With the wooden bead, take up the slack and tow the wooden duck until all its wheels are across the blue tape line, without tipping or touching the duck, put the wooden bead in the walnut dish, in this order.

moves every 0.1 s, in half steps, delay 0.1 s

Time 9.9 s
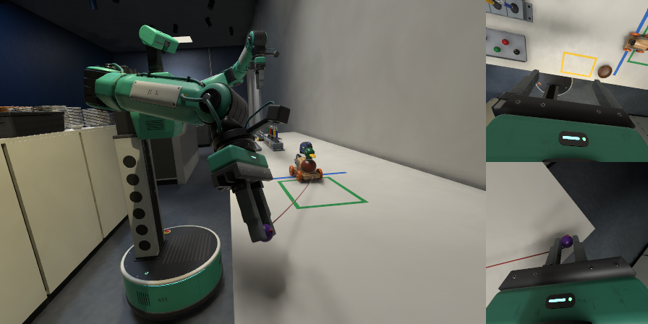C513 R504545323525583451451467419023e415482404 L524476548501600500507500400110e489450630

R480492456494500497500
R484494463495500498500
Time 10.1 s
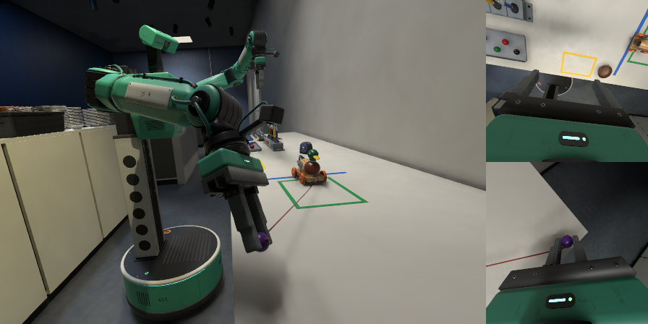C513 R502545317526582449451466420023e416483404 L524476548501600500507500400110e489450630

R488496475
R492496486497500499500
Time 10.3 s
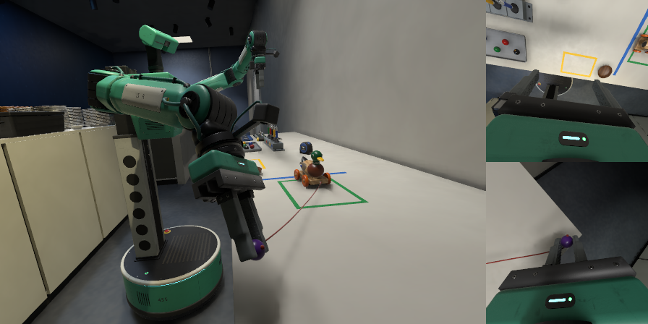C513 R500545313527581447451465421023e417484404 L524476548501600500507500400110e489450630

hold
R496494500
